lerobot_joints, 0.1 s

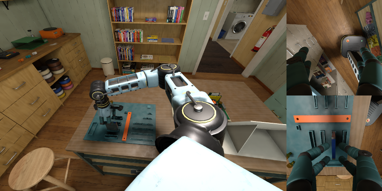R joints 72 58 -84 107 -102 84 109, 451 -241 135, -1 0 -100, -51 86 0, 19, tips 19 -18 131, 19 18 131, -19 18 131, -19 -18 131. L joints 99 104 -96 139 -90 93 -55, 300 358 230, 0 0 -100, 0 -100 0, 112, tips 19 66 131, 19 -66 131, -19 -66 131, -19 66 131. Torso joints 756. Base. Head -55 44. Camera 100 -67 660, 41 -59 -70, -82 -57 0
{"right_j1.pos": 71.7, "right_j2.pos": 57.6, "right_j3.pos": -83.7, "right_j4.pos": 107.0, "right_j5.pos": -101.9, "right_j6.pos": 84.3, "right_j7.pos": 109.0, "right_grip.pos": 17, "right_thumb_x.pos": 18.5, "right_thumb_y.pos": -17.6, "right_thumb_z.pos": 131.3, "right_index_x.pos": 18.6, "right_index_y.pos": 17.7, "right_index_z.pos": 130.8, "right_middle_x.pos": -18.6, "right_middle_y.pos": 18.3, "right_middle_z.pos": 131.2, "right_ring_x.pos": -18.6, "right_ring_y.pos": -17.9, "right_ring_z.pos": 131.3, "left_j1.pos": 98.5, "left_j2.pos": 103.9, "left_j3.pos": -96.1, "left_j4.pos": 139.0, "left_j5.pos": -89.9, "left_j6.pos": 92.8, "left_j7.pos": -54.9, "left_grip.pos": 100, "left_thumb_x.pos": 18.6, "left_thumb_y.pos": 66.1, "left_thumb_z.pos": 131.0, "left_index_x.pos": 18.6, "left_index_y.pos": -66.1, "left_index_z.pos": 131.0, "left_middle_x.pos": -18.6, "left_middle_y.pos": -66.1, "left_middle_z.pos": 131.0, "left_ring_x.pos": -18.6, "left_ring_y.pos": 66.1, "left_ring_z.pos": 131.0, "t1.pos": 755.5, "forward.pos": 0.0, "left.pos": 0.0, "turn_left.pos": 0.0, "pan.pos": -54.9, "tilt.pos": 44.0}

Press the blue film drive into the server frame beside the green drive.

{"right_j1.pos": 69.9, "right_j2.pos": 56.7, "right_j3.pos": -84.7, "right_j4.pos": 105.3, "right_j5.pos": -103.6, "right_j6.pos": 82.1, "right_j7.pos": 108.5, "right_grip.pos": 17, "right_thumb_x.pos": 18.5, "right_thumb_y.pos": -17.8, "right_thumb_z.pos": 131.4, "right_index_x.pos": 18.6, "right_index_y.pos": 17.8, "right_index_z.pos": 130.7, "right_middle_x.pos": -18.6, "right_middle_y.pos": 19.2, "right_middle_z.pos": 131.2, "right_ring_x.pos": -18.6, "right_ring_y.pos": -18.0, "right_ring_z.pos": 131.2, "left_j1.pos": 98.5, "left_j2.pos": 103.9, "left_j3.pos": -96.1, "left_j4.pos": 139.0, "left_j5.pos": -89.9, "left_j6.pos": 92.8, "left_j7.pos": -54.9, "left_grip.pos": 100, "left_thumb_x.pos": 18.6, "left_thumb_y.pos": 66.1, "left_thumb_z.pos": 131.0, "left_index_x.pos": 18.6, "left_index_y.pos": -66.1, "left_index_z.pos": 131.0, "left_middle_x.pos": -18.6, "left_middle_y.pos": -66.1, "left_middle_z.pos": 131.0, "left_ring_x.pos": -18.6, "left_ring_y.pos": 66.1, "left_ring_z.pos": 131.0, "t1.pos": 755.5, "forward.pos": -0.1, "left.pos": -0.1, "turn_left.pos": 0.0, "pan.pos": -54.9, "tilt.pos": 44.0}
